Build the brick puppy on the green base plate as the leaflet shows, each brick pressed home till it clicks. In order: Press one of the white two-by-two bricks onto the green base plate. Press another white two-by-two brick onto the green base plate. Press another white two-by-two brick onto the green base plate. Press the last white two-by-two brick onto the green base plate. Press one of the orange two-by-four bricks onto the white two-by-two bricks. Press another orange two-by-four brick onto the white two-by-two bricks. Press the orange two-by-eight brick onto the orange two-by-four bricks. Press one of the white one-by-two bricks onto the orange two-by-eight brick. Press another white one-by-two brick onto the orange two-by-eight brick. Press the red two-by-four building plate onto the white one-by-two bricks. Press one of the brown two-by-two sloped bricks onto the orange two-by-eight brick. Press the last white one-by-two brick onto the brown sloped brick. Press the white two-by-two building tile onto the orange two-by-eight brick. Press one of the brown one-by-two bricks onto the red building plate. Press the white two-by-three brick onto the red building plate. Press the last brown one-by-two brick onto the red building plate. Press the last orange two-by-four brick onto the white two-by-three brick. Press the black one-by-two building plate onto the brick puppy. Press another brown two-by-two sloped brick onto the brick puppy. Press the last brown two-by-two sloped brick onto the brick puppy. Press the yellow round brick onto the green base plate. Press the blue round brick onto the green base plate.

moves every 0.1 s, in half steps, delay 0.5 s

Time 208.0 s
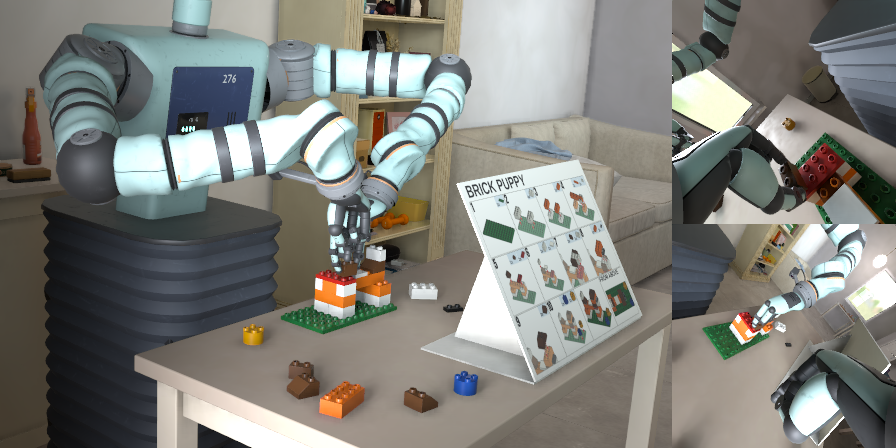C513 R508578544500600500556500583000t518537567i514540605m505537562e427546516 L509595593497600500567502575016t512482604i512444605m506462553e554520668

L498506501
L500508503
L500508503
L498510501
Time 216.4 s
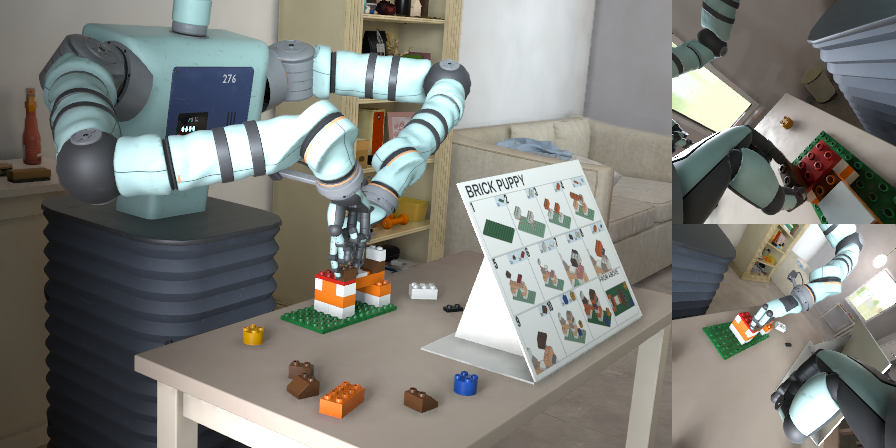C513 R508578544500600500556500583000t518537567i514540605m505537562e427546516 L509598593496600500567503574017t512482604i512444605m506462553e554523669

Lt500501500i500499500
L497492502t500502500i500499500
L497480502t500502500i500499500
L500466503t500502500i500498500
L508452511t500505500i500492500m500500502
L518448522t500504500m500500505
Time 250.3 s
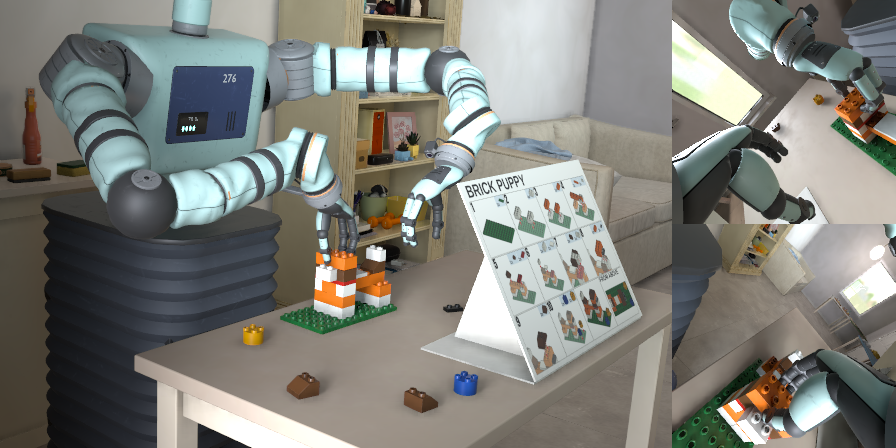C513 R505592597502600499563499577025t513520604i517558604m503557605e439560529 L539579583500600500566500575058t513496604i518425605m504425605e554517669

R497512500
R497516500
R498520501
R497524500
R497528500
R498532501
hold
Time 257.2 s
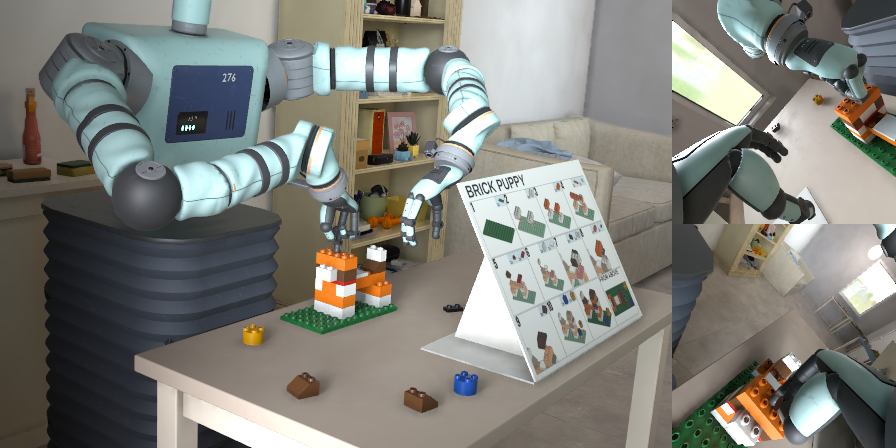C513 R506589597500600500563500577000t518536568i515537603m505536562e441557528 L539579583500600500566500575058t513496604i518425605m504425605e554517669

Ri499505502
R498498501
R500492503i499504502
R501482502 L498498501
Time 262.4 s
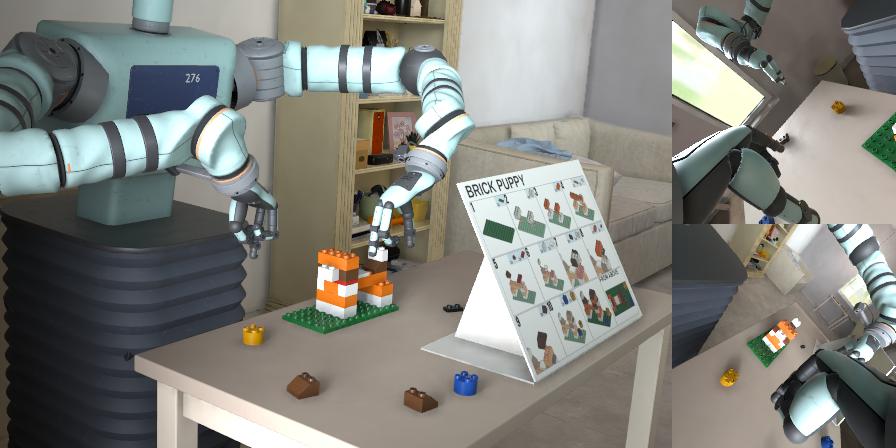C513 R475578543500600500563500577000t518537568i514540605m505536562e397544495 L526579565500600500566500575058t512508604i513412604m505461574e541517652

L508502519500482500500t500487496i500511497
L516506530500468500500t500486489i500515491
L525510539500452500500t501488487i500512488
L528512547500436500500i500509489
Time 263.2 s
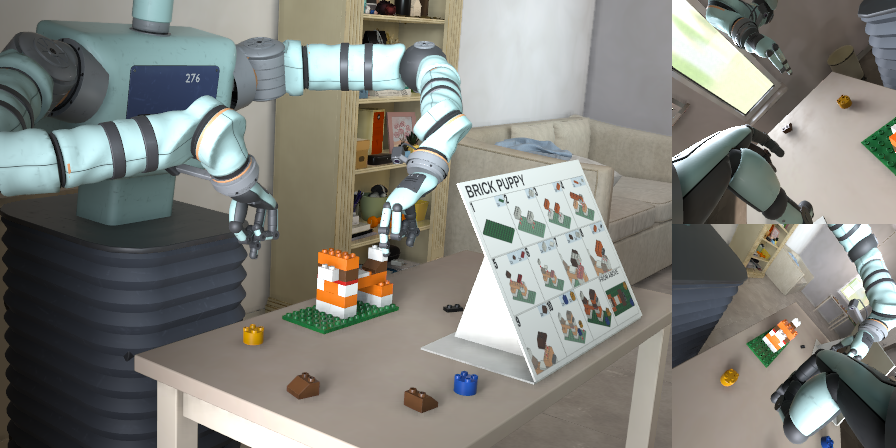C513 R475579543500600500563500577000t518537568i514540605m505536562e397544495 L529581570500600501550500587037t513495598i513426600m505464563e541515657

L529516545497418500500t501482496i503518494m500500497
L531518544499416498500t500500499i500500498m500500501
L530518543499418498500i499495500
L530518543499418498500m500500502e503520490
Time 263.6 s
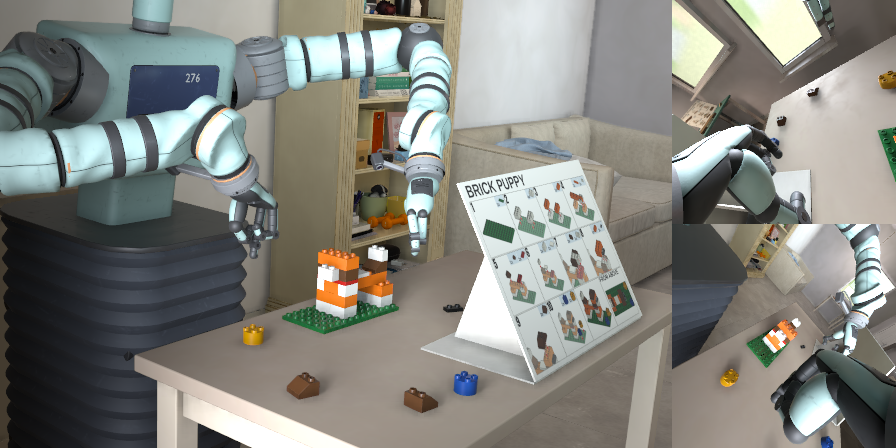C513 R475578543500600500563500577000t518537568i514540605m505536562e397544495 L536585581500600501495499600031t513491593i513430595m505464562e539507668

L528520544502418499500e506514481
L527524545502418499500e507518475
L529526545502418499500i500499500e508516473
L529526545502422499500
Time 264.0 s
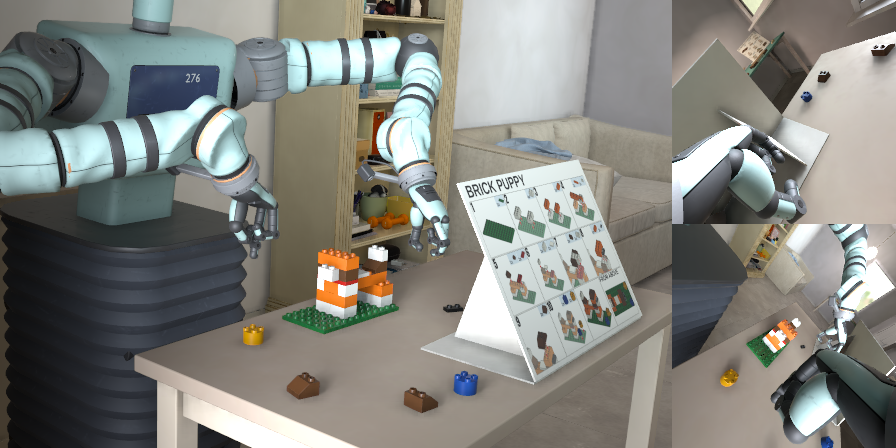C513 R475578543500600500563500577000t518537568i514540605m505536562e397544495 L543589591499600500438499578017t514481590i514440590m505464561e539512676

L525528543502428499500
L524526537502438499500
L519524531501450502500
L513520525501462502500
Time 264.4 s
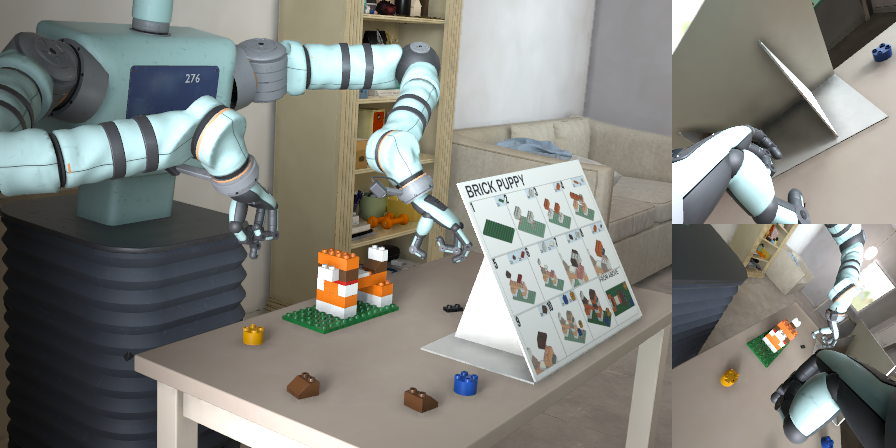C513 R475578543500600500563500577000t518537568i514540605m505536562e397544495 L549595601500600499404500527027t513489590i513434592m505464562e540516674

L509516520502474499500
L505508511502488499500
L501500504500496500500
hold
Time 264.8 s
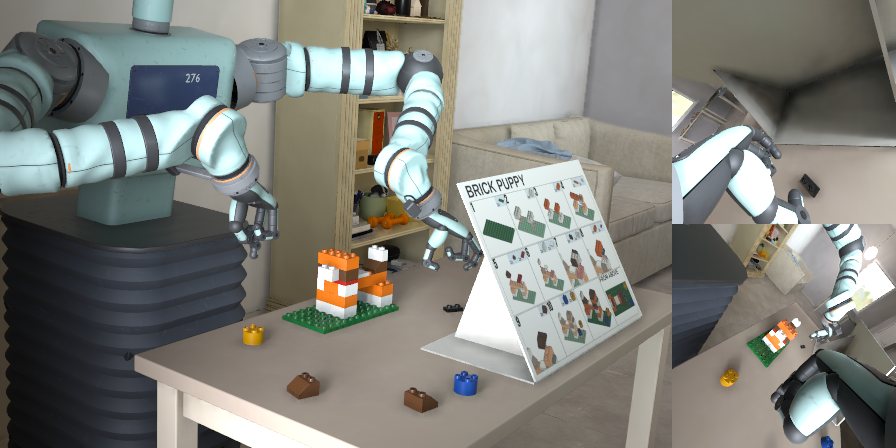C513 R475578543500600500563500577000t518537568i514540605m505536562e397544495 L555601609500600499403500476028t513489590i513433591m505464562e541519669

hold
L498514501
L498532501
L500544500
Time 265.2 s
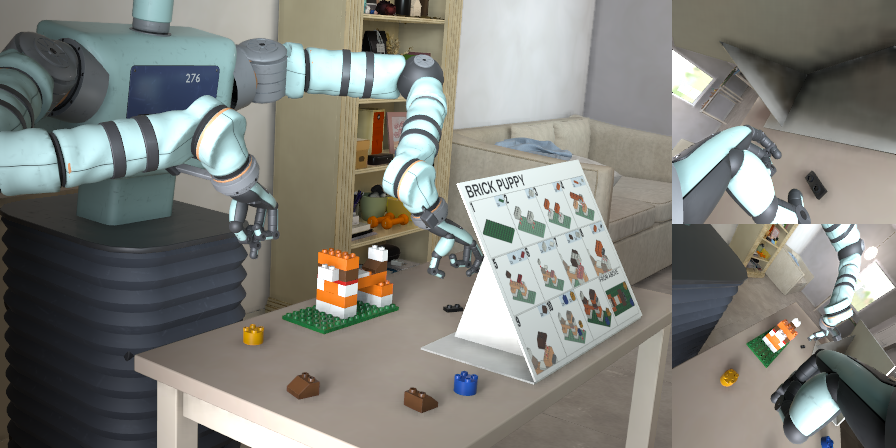C513 R475578543500600500563500577000t518537568i514540605m505536562e397544495 L558604613500600500408500461028t513489590i513433591m505464562e541521667

L500550500
L498542501
L497528502
L498516501
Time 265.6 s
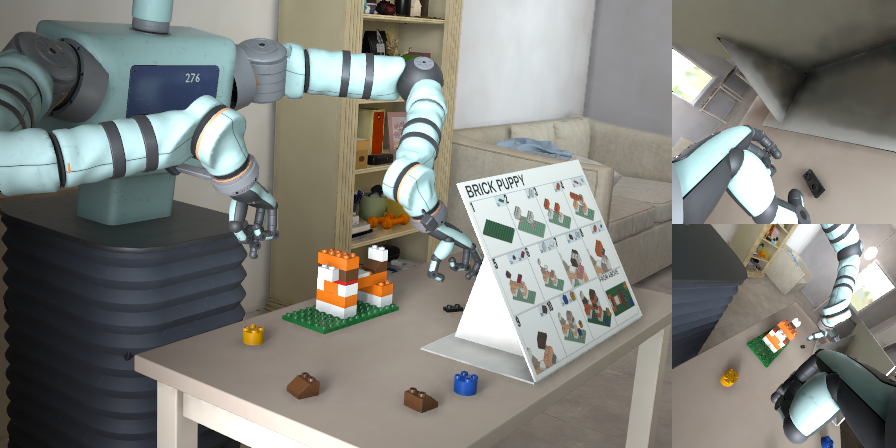C513 R475578543500600500563500577000t518537568i514540605m505536562e397544495 L558607613500600500408500460028t513489590i513433591m505464562e541522667

L498510501
L498506501e500502490
L498504501
L498504501
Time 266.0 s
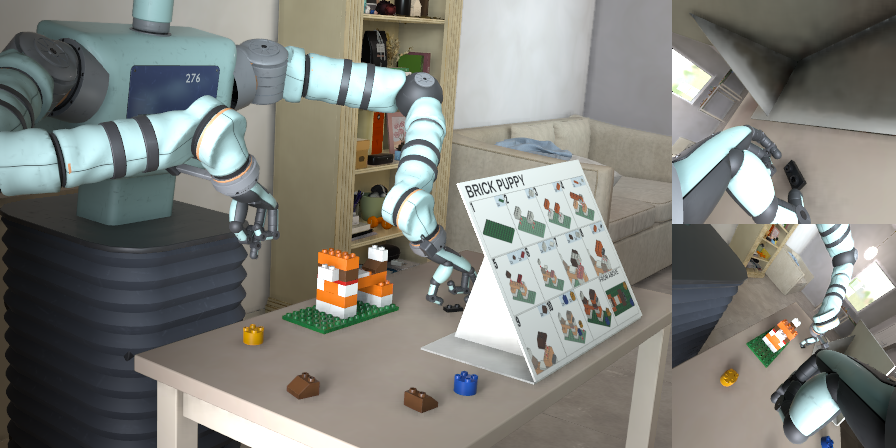C513 R476579543500600500563500577000t518537568i514540605m505536562e397544495 L558617613500600500408500460028t513489590i513433591m505464562e541529664

hold
hold
L498504501t501495500i501505500
Lt501489500i501511500
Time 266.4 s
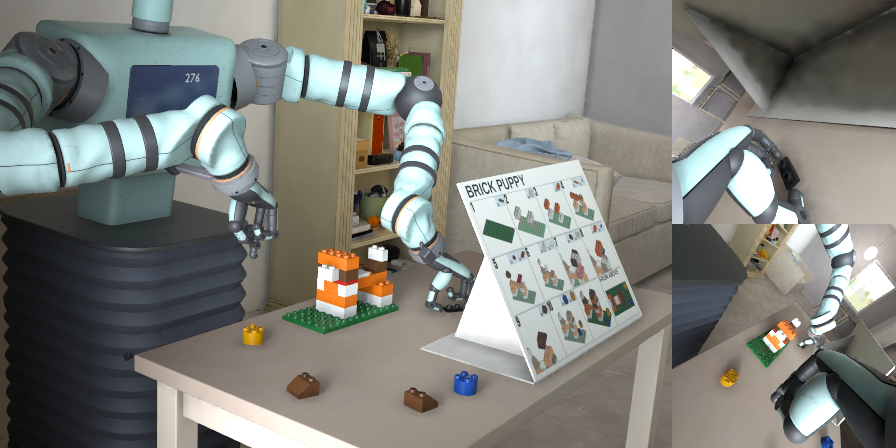C513 R475578543500600500563500577000t518537568i514540605m505536562e397544495 L558619613500600500408500460028t513489590i513433591m505464562e540531663

Li501512501
Lt501490500i501507501
Lt501498501i500499501
Lt500502499i501502499m500500499
Lt500499499i501506498m500500497
Lt500497498i501509497
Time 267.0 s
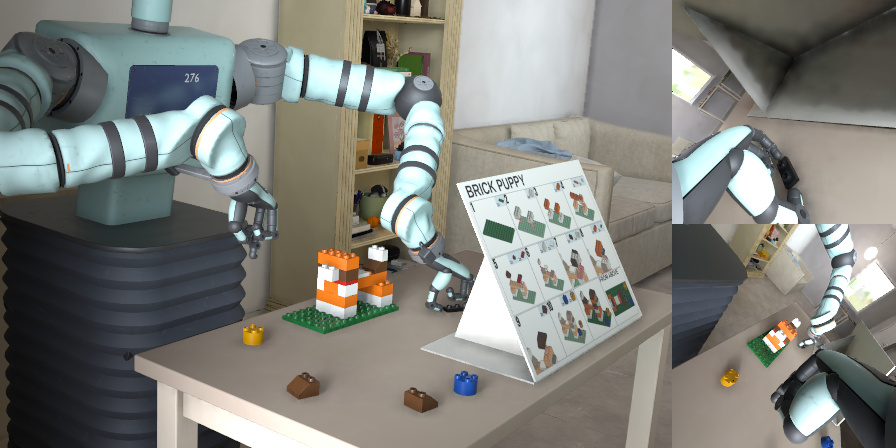C513 R475579543500600500563500577000t518537568i514540605m505536562e397544495 L558620613500600500408500460020t513483590i514439591m505464562e540531663

Lt500495499i501507498m500500497
Lt500492499i501510498m500500497
hold
Lm500500497
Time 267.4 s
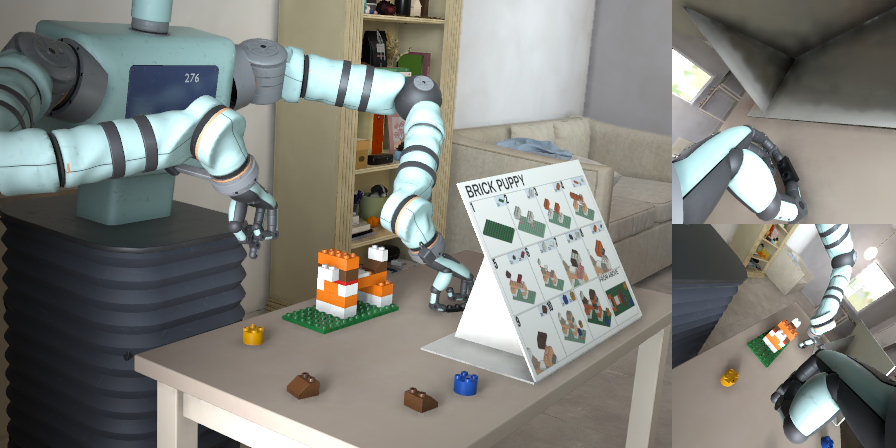C513 R475578543500600500563500577000t518537568i514540605m505536562e397544495 L558620613500600500408500460016t514481591i514440591m505464562e540531663

hold
L497498502
L497490502t501492498m500500498
L498482501
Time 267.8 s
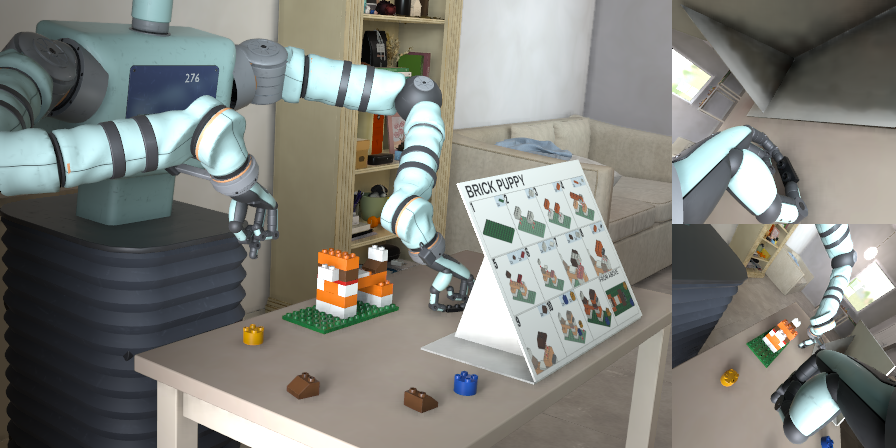C513 R475578543500600500563500577000t518537568i514540605m505536562e397544495 L558620613500600500408500460016t514481590i514441590m505464559e540531663

L498476501
L498472501500504500500m500499498
L498464501500510500500
L494450499500522500500
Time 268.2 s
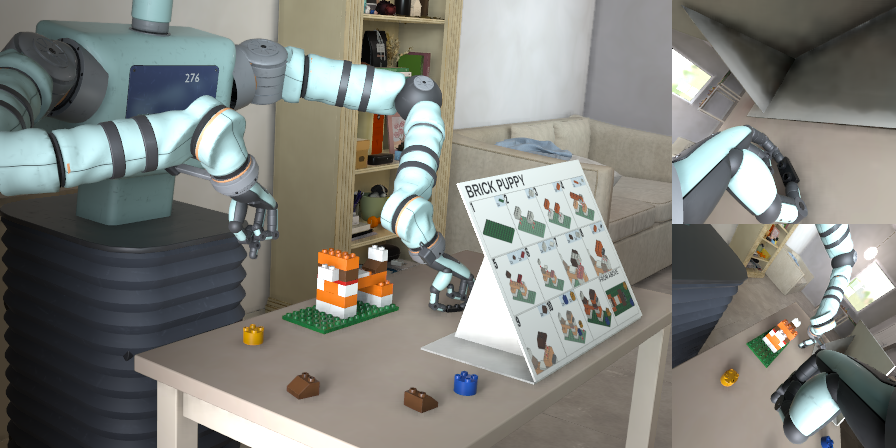C513 R475579543500600500563500577000t518537568i514540605m505536562e397544495 L558620613500600500408500460016t514482591i514442591m505464556e540531663

L489434498500536500500
L482424495500552500500
L473424492500566500500
L468428489500574500500
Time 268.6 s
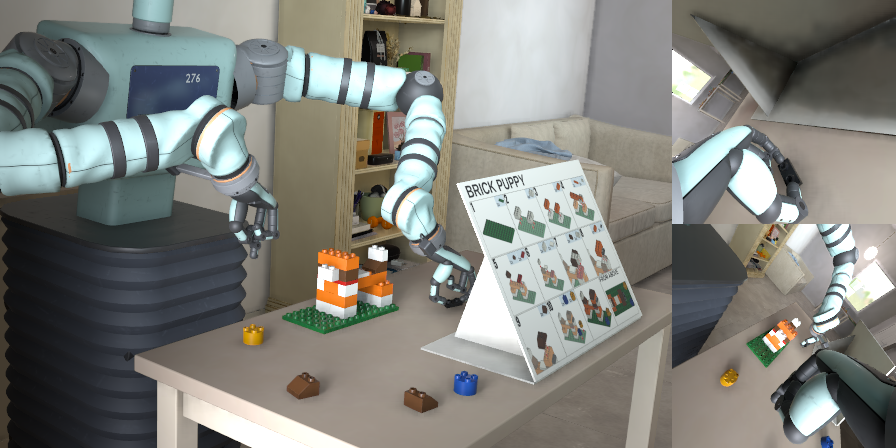C513 R475578543500600500563500577000t518537568i514540605m505536562e397544495 L558614613500600500407500463016t514482592i514443592m505463554e541526665

L464436486501580502500e479458557
L461444486501582502500e477458550
L459452487498582501500
L456460487498584501500
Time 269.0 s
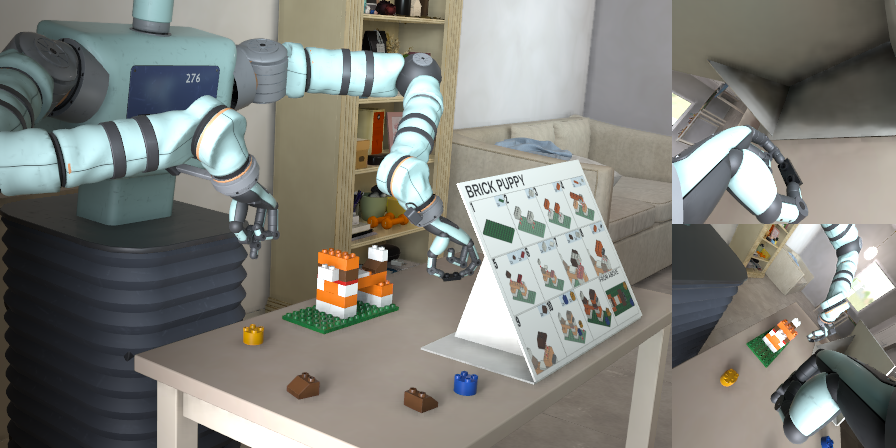C513 R475578543500600500563500577000t518537568i514540605m505536562e397544495 L555600612500600500400500495017t514482592i514443592m505463553e539517677

L455464485500584503500
L454468483500584503500
L454472483500584503500
L456476482500584503500
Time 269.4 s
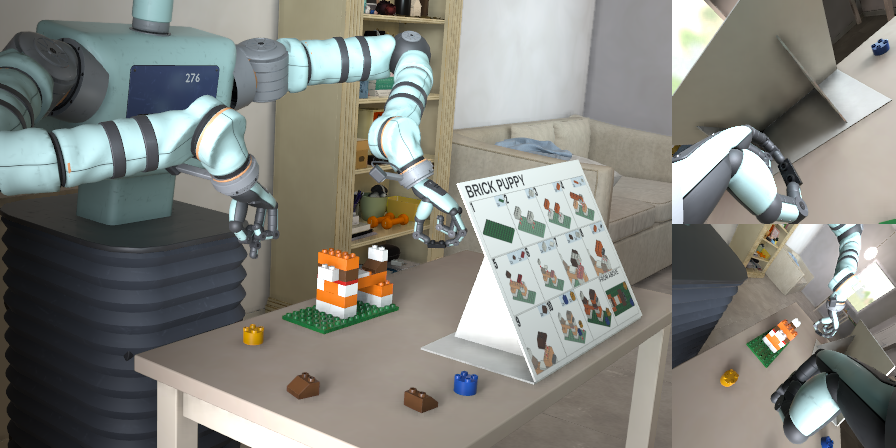C513 R475578543500600500563500577000t518537568i514540605m505536562e397544495 L547587609500600501415500553017t514482592i514443592m505463553e533508689

L456478482498584501500
L456482482498584501500
L453486482500586503500
L451488483500586503500
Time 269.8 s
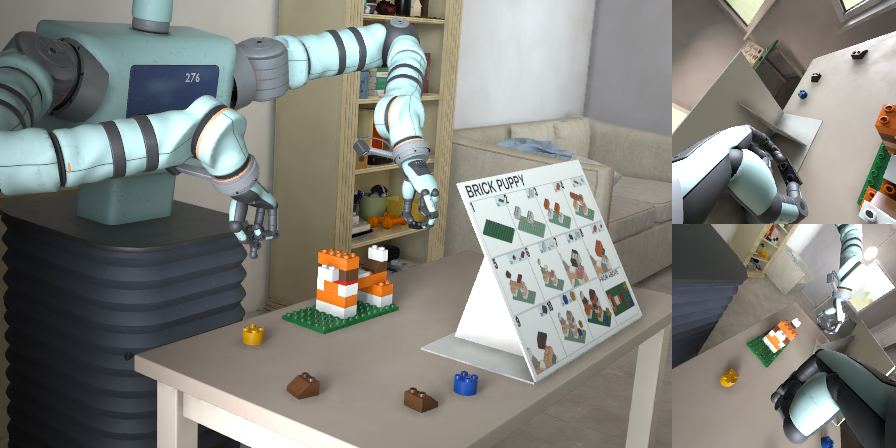C513 R475578543500600500563500577000t518537568i514540605m505536562e397544495 L538580606500600501457499590017t514482592i514443592m505463553e530504694

L451492483500586503500e526518443
L453496482501586502500e528516432
L454498483500584500500t500491496e525516424
L455502485500584500500
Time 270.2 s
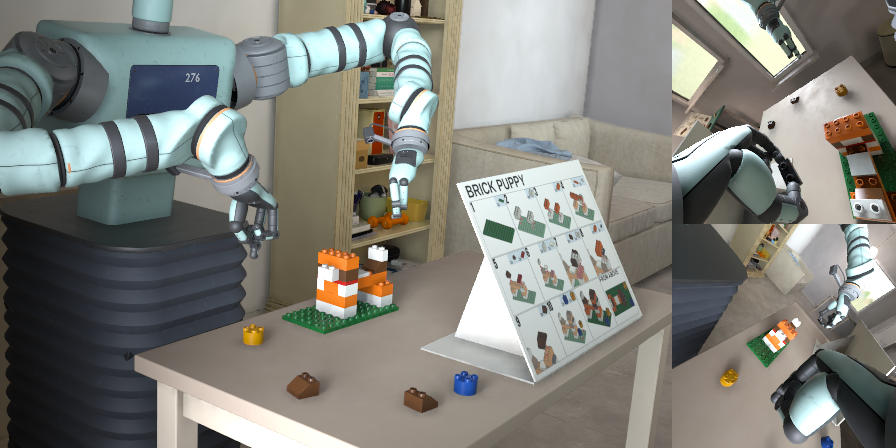C513 R475578543500600500563500577000t518537568i514540605m505536562e397544495 L529576602501600501521499598017t514482592i514443592m505463553e531502691

L455506485500584500500
L455510485500584500500
L458516488501584502500
L462522488500582500500e498520403
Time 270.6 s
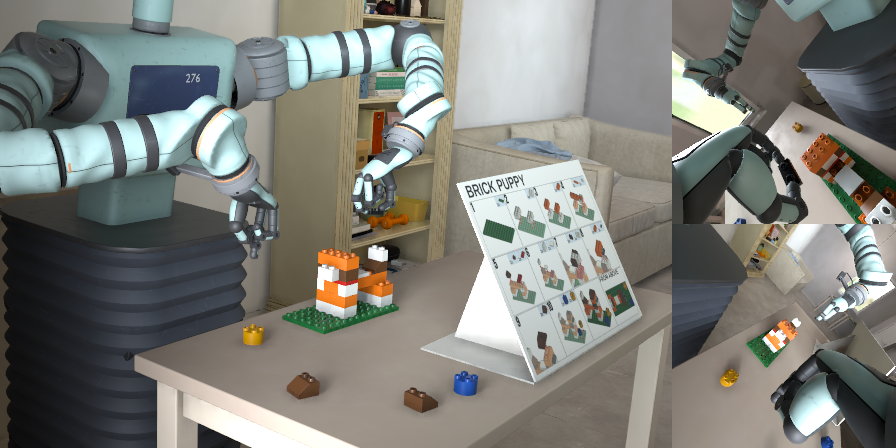C513 R476578543500600500563500577000t518537568i514540605m505536562e397544495 L518574598500600501577500564017t514482592i514443592m505463553e537506679

L466530490500576500500e494520414
L474534494500566500500e490524426
L482536495500554500500
L489534498499538498500
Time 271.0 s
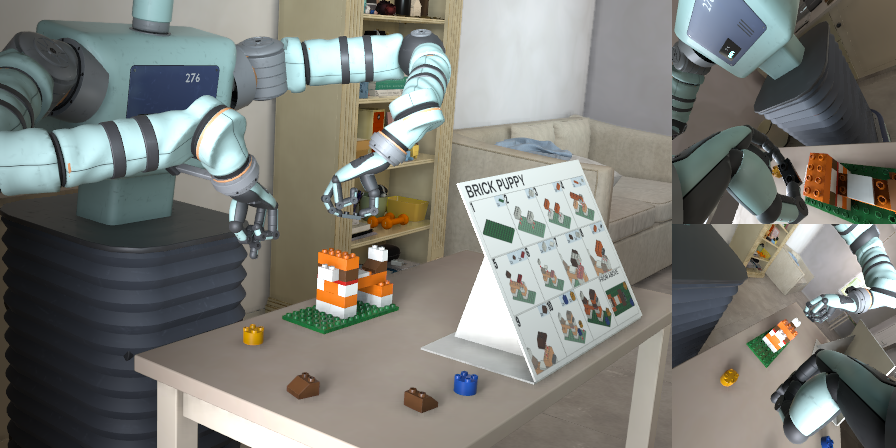C513 R475578543500600500563500577000t518537568i514540605m505536562e397544495 L509576595500600500600500504017t514482591i514442592m505463553e541510661

L496530501499520498500
L500520503500508500500
hold
hold
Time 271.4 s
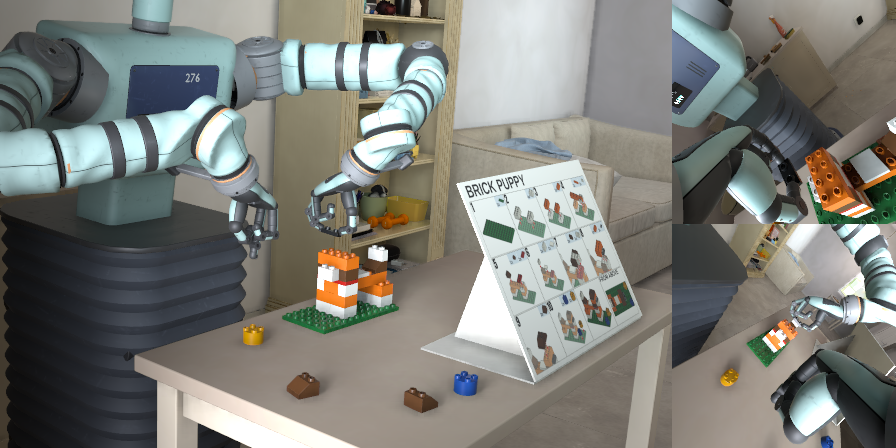C513 R475579542500600500563500577000t518537568i514540605m505536562e397543495 L502583592499600501585501448017t514482591i514442592m505463553e539515643

hold
L500498503501498487500
L501498504501496477500
L501498504500496476500
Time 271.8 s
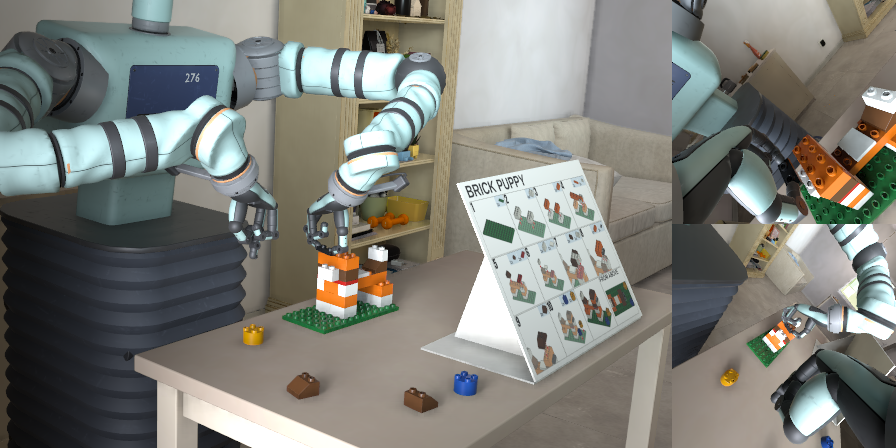C513 R475579543500600500563500577000t518537568i514540605m505536562e397544495 L500590592499600501573501432017t514482591i514442592m505463553e538520637

L500498503501498480500
L500496503501498487500
hold
hold
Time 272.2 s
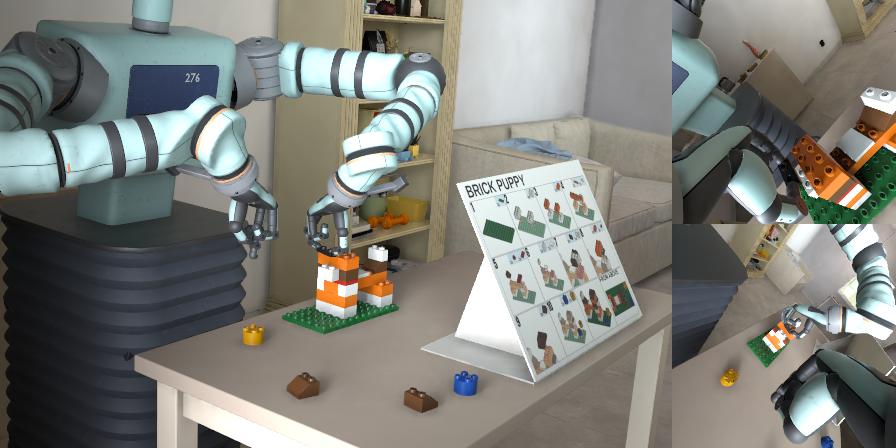C513 R475579543500600500563500577000t518537568i514540605m505536562e397544495 L501590592503600501574498432017t514482591i514442592m505463553e538520636

hold
L498502501
L498508501
L500510503501502502500
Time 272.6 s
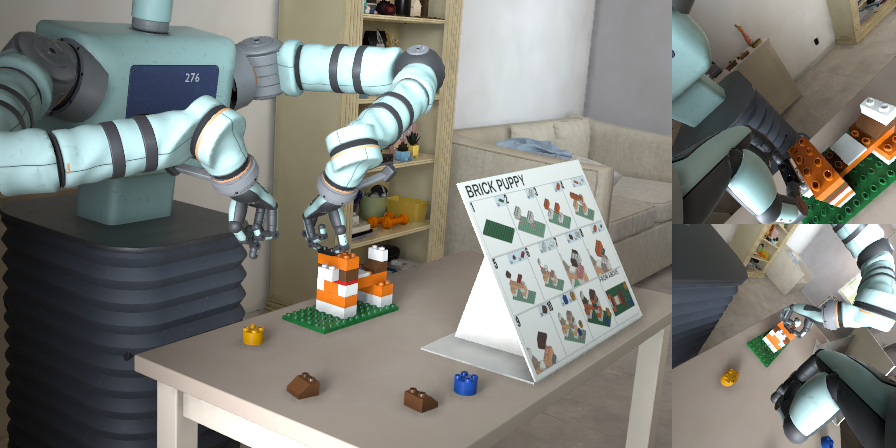C513 R475579543500600500563500577000t518537568i514540605m505536562e397544495 L501590592518598502574488434017t514482591i514442592m505463553e537517634

L500508503
L501508504
L501508504
L500508503
L498506501t499492496
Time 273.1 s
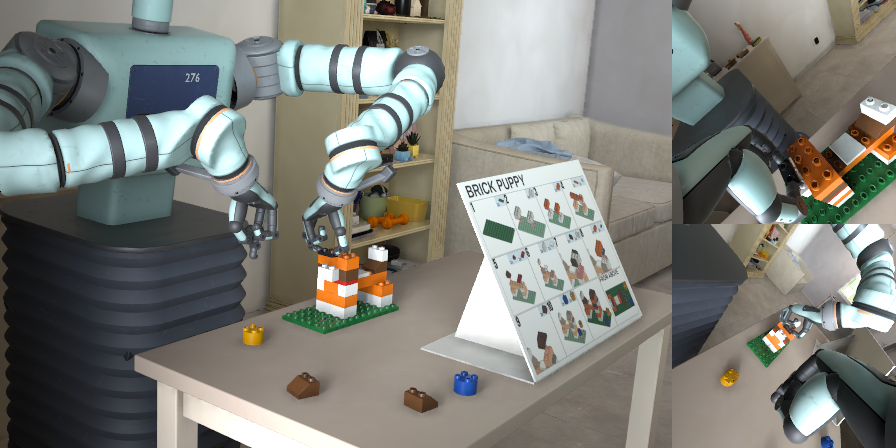C513 R475579543500600500563500577000t518537568i514540605m505536562e397544495 L501591592518598502574487434017t514482591i514442592m505463553e537517634

L498504501
L500504503
L500504503
L500504503
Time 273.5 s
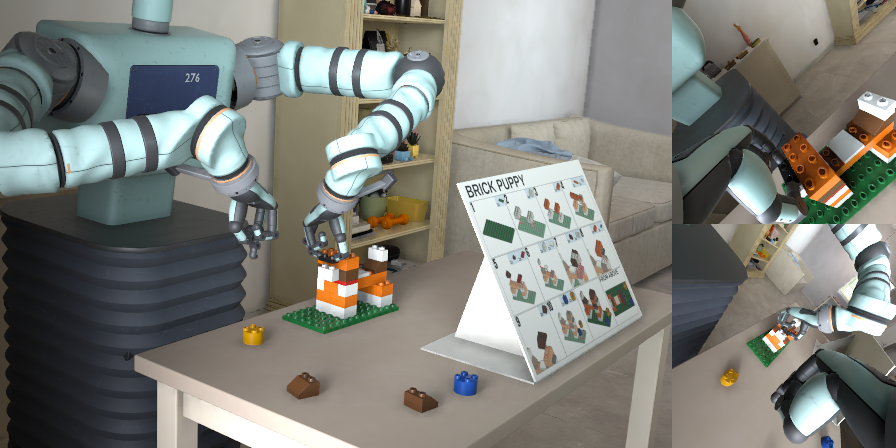C513 R475579543500600500563500577000t518537568i514540605m505536562e397544495 L502594593517598502574489434017t514482591i514442592m505463553e537519634

L500506503
L500506503
L500506503
L500498503
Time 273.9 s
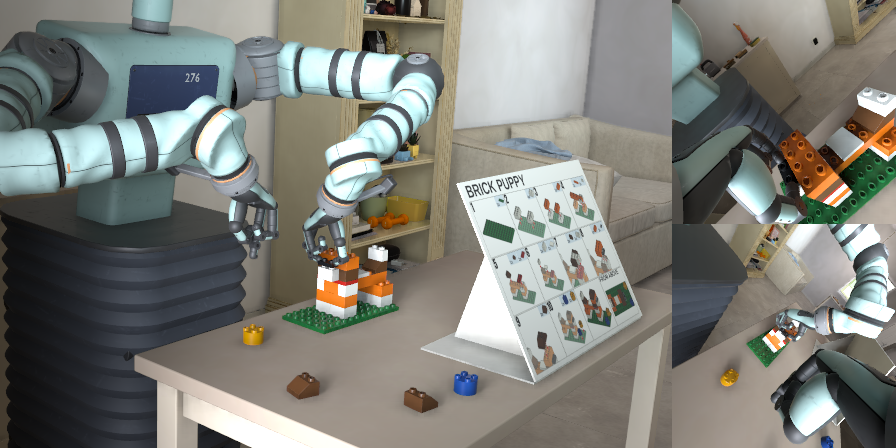C513 R475578543500600500563500577000t518537568i514540605m505536562e397544495 L502596592518598502574488434017t513481591i514442592m505463553e537521633

hold
hold
L498496501
hold
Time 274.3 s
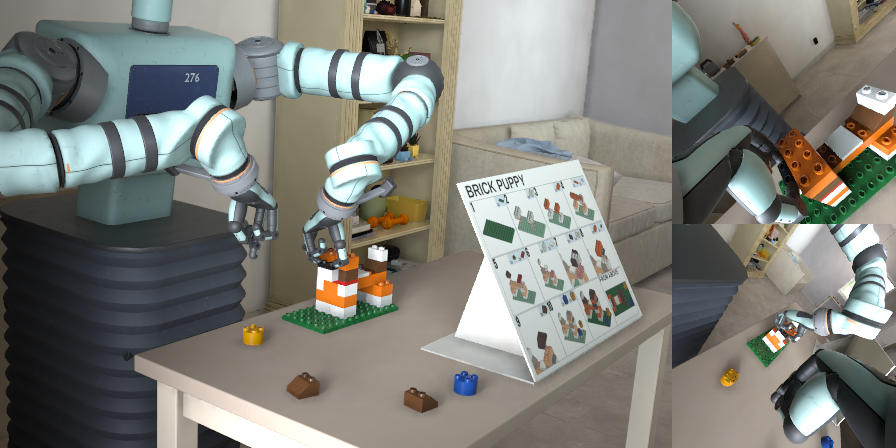C513 R475579543500600500563500577000t518537568i514540605m505536562e397544495 L502596592518598502574488434017t514481591i514442592m505463553e537521633

hold
Ri500501500
Rt500500508i499509502m500500504
Rt498491526i499525504m499503519
Rt496470536i501540502m498522537
Rt496455528i502541499m498542537
Rt497459513i504528496m499550524
Rt499476501i503517496m500532508
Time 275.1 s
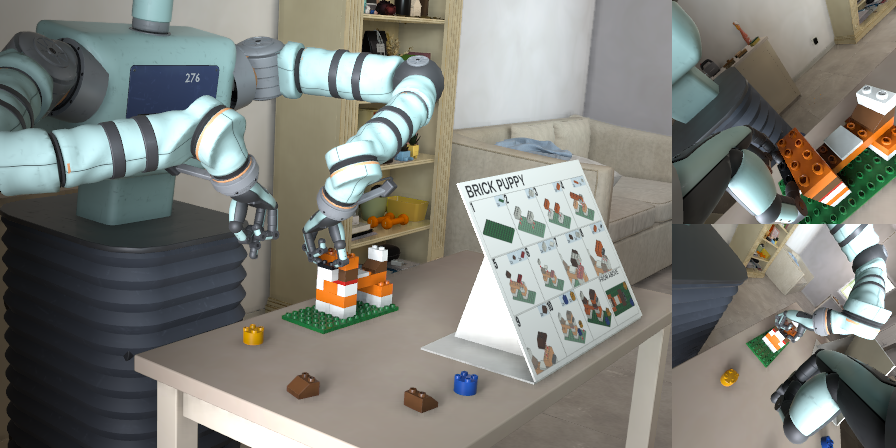C513 R475578543500600500563500577000t518537568i514540605m505536562e397544495 L502596592517598502574488434017t514481591i514442592m505463553e537521633

Rt499490499m500518501
Rt500496499m500507500
hold
hold
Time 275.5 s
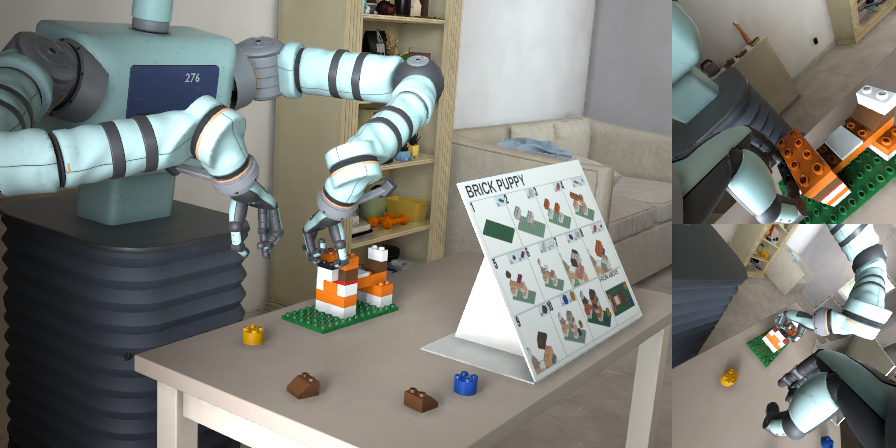C513 R475579543500600500563500577035t514515602i515572608m504552597e397544495 L502596592517598502574488434017t514481591i514442592m505463553e537521633

R504502495500510500500t500502501i500499500m500498500 L498494501t500494498i502508496
R511506488500522500500t500507501i500496500m500496500 L498492501t500498499i501503499
R516508481500536500500i500497500m500496500 Lt500501500i500499500
R520512476500548500500t500505501m500495500 L498496504
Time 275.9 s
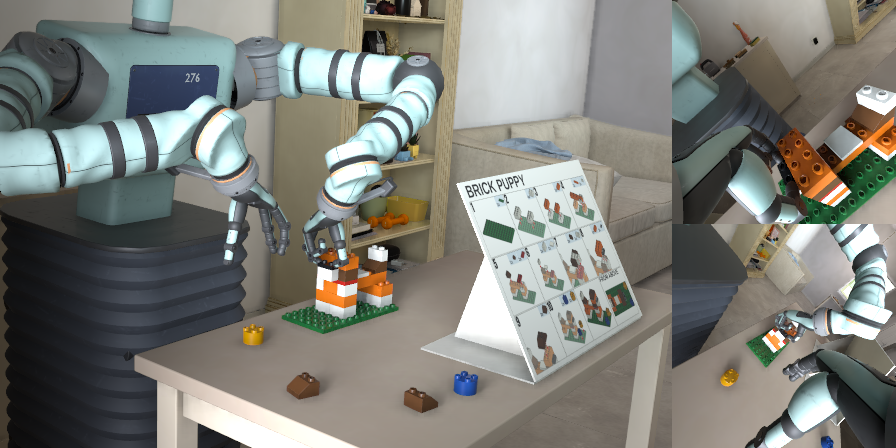C513 R475579543500600500563500577080t513490603i517586605m503588605e397544495 L502596592517598502574488434017t514481591i514442592m505463553e537521633

R524516471499560498500i501502499m500496500 Lt499503500i499498500
R525520470499568498500t500502500i501503498 L500494503t499505500i499494500m500501502
R525520470499572498500t500501501i500506499m500499500e507526510 L500480503t499506500i499492500m500500505
R527522469499576498500t500513502i500498500m500496500 L498466501500496500500m500500506
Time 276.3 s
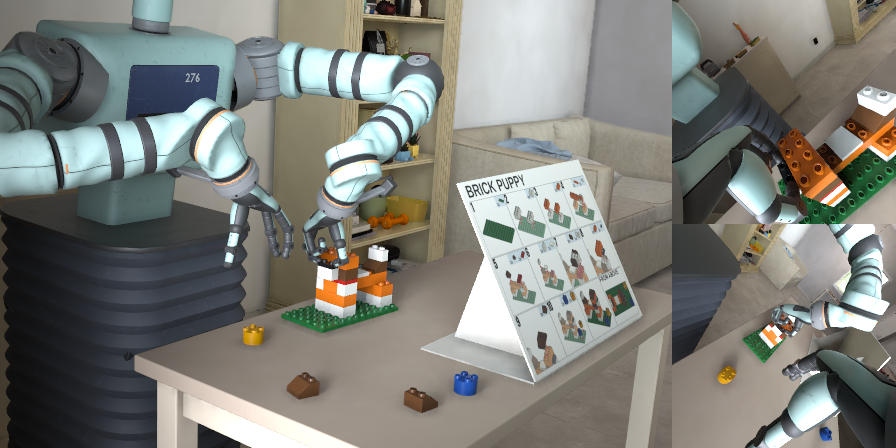C513 R477580541500600500570500572080t513491604i517583606m503587605e396544495 L502596592518598502574488434017t514481591i515442592m505463553e537521633

R525524470499578498500t500499499i500503498m500499500 L500458497498478501500m500500505
R525524470499576498500i500500499 L504454495498460504500m500500505
R527526472497576500500t500507500i500497501m500497500 L506460491497444507500
R527528472497574500500t500497499i500501500m500501500 L506466488496432508500
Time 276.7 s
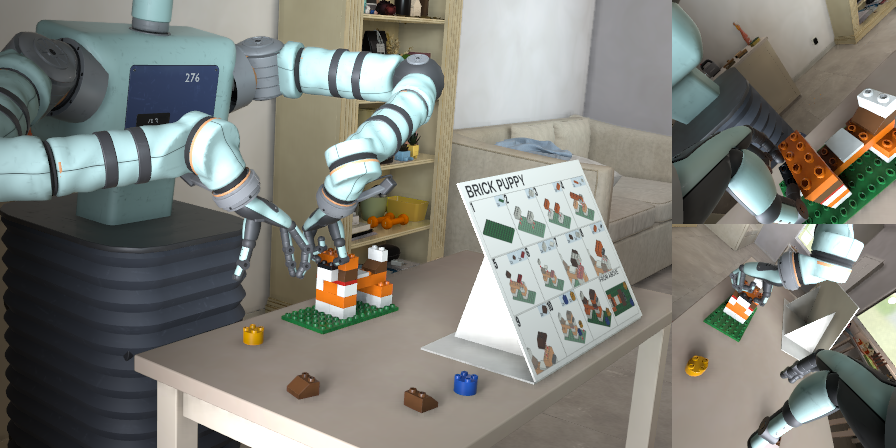C513 R482584534500600500594500535072t513496605i518579607m503582605e394545495 L501595593518598502574488434020t513484591i514440592m505463553e537521633

R525528473499568498500t500497499i500501499 L510474486494426509500m500500501
R523530477499562498500 L509480484494424509500e508494553
R518528480498550501500 L507484483493424507500e505490553
R513526484498540501500m500501500 L507486483491426504500
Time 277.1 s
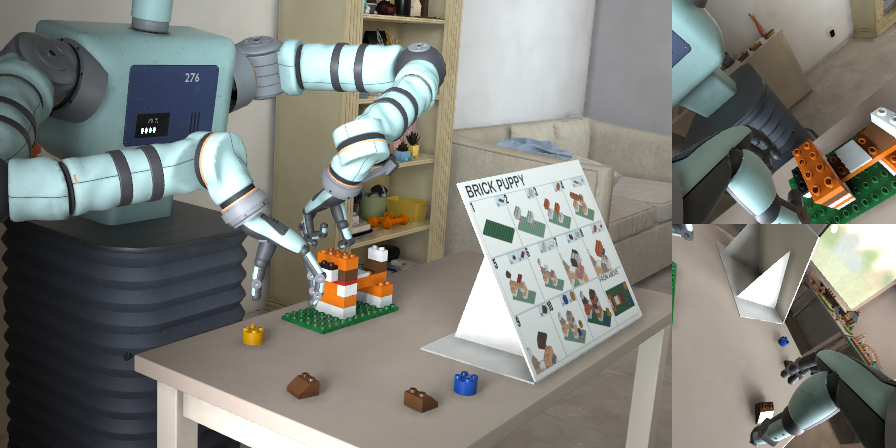C513 R488590527500600501598500478068t513500606i518581606m503581605e399552498 L502587592516599504584489447028t513488591i513433592m505463560e538515637

R509522489497528500500 L506488484492432503500
R506514491499518498500 L506488484492438503500
R502506496 L505490487494448502500
R499500498500502500500 L503492490494458502500
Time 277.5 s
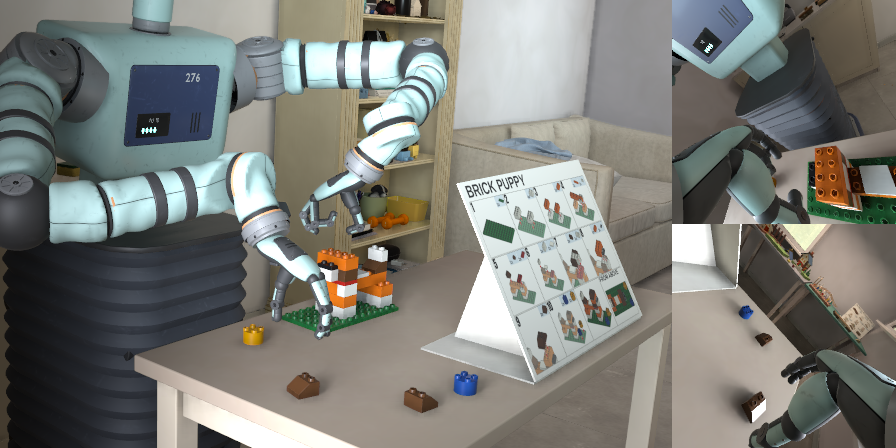C513 R494597521500600501573500432070t513498605i518581606m503581605e409559504 L503581588506600507600494500028t513488591i513433592m505463562e540513649

L501492492494470499500
R498496501 L501492494496480498500
L499494498497490500500
L497498500
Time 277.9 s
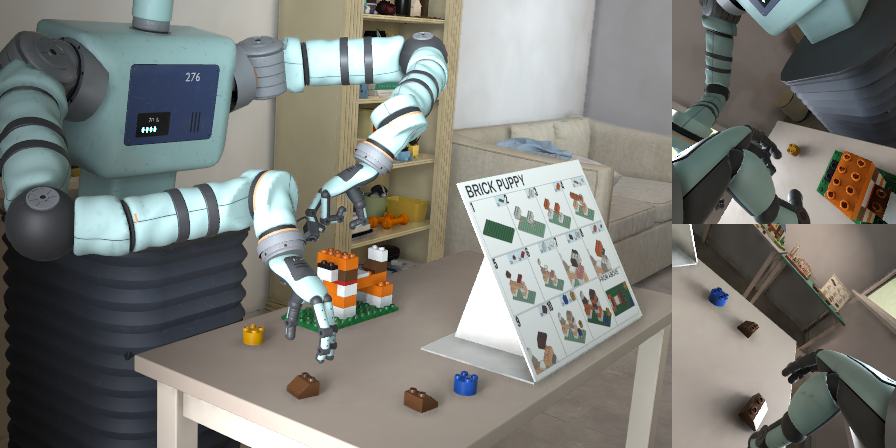C513 R496602517500600500556500417072t513497604i518582605m503582605e414563508 L505579584501600503586498551028t513488591i513433592m505463562e541511659

hold
hold
hold
hold
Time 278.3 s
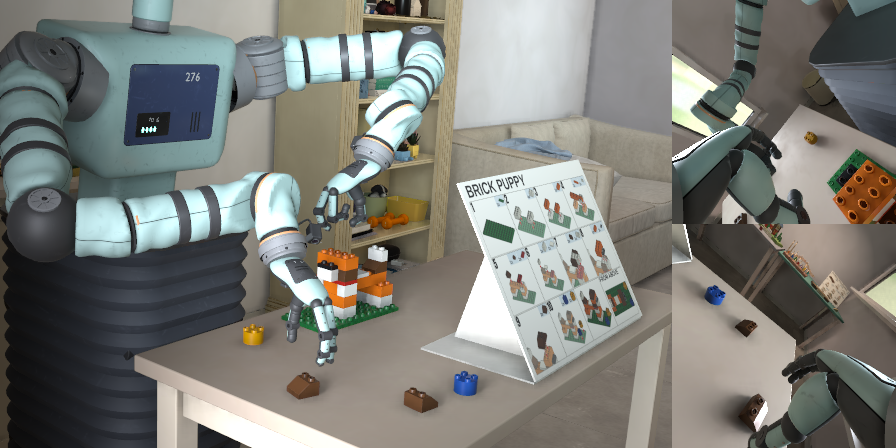C513 R496603517500600500555500416072t513497604i518582605m503582605e414563509 L506578582500600500570500571028t513488591i513433592m505463562e540508663

hold
R497496500
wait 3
R498512501t500507500i500493500m500495500e504516499
R500528500t500512500i500488500m500489500
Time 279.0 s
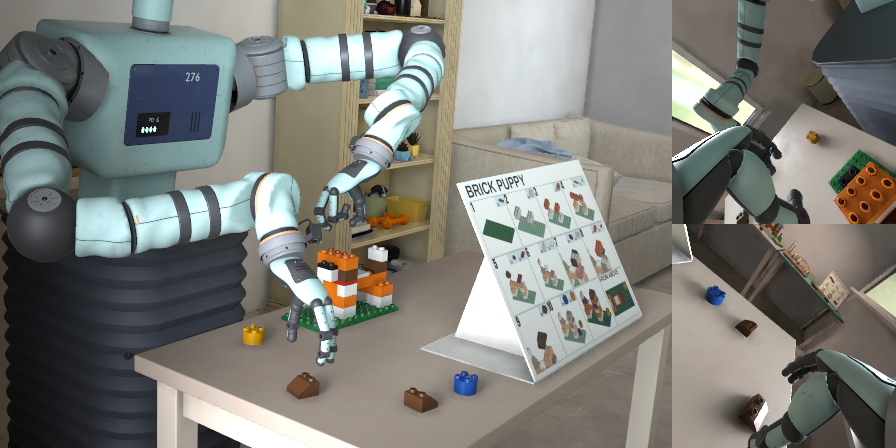C513 R496603517500600500555500416072t513497604i518582605m503582605e414563509 L506578582500600499570501572028t513488591i513433592m505463562e540508663

R500540500498502501500t500513500i500487500m500488500
R500542500t500512500i500487500m500488500
R497536502t500512500i500488500m500488500
R497524502t500512500i500488500m500488500
R498512501t500510500i500490500m500488500
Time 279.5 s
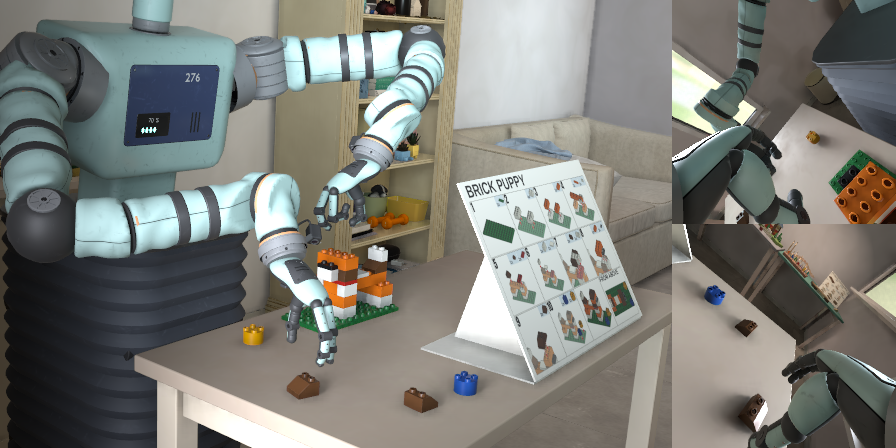C513 R496604517500600500555500416070t513498604i518581605m503581605e414564509 L506578582500600499570500572028t513488591i513433592m505463562e540508663

Rt500508500i500495500m500494500
Rt500499500i500499500m500499500
Rt501510497i500493498m500497498
Rt502521494i500486496m500493497
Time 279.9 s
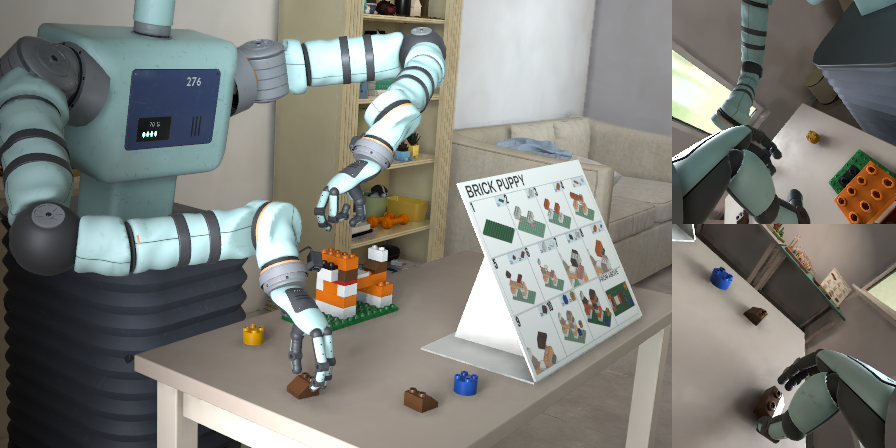C513 R496613517499600500554500416040t513512604i518565605m503567606e414568510 L506578582500600499570500572028t513488591i513433592m505463562e540509663

Rt503529489i499481493m500490496
R498494501t503528490
R498480501t503529489i499480493m501489496
R498462501t503528490
R497446500e506480488
R497438500e507478485
